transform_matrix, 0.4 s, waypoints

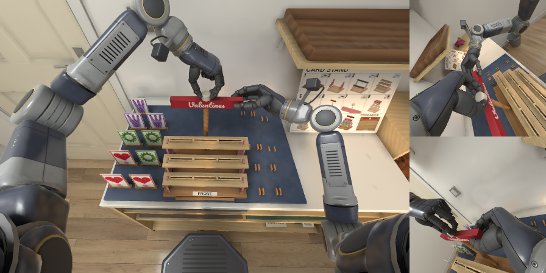R 507 -98 306, -2 97 -26, 100 2 -1, 20, tips 15 29 125, 21 64 126, 4 64 125, -12 64 122, -27 66 109. L 507 -4 339, 0 0 -100, 0 100 0, 18, tips 22 -31 124, 24 -64 125, 5 -63 124, -10 -43 56, -22 -42 51. Base. Head 0 54. Camera 107 0 682, 58 0 -82, 0 -100 0
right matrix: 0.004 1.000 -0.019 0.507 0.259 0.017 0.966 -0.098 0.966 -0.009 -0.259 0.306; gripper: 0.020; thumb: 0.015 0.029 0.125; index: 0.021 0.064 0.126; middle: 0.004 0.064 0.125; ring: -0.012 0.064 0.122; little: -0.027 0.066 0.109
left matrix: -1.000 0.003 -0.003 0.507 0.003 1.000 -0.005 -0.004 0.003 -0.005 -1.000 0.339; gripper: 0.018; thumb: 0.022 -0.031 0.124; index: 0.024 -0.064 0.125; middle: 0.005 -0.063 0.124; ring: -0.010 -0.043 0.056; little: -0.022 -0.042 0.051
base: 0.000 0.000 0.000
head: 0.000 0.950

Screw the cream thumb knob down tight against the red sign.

right matrix: 0.004 1.000 -0.019 0.507 0.260 0.017 0.966 -0.098 0.966 -0.009 -0.260 0.306; gripper: 0.016; thumb: 0.015 0.033 0.124; index: 0.020 0.064 0.125
left matrix: -0.998 0.068 -0.004 0.506 0.068 0.998 -0.004 -0.005 0.004 -0.005 -1.000 0.339; gripper: 0.003; thumb: 0.007 -0.055 0.113; index: 0.022 -0.052 0.121; middle: 0.006 -0.055 0.121; little: -0.021 -0.041 0.052
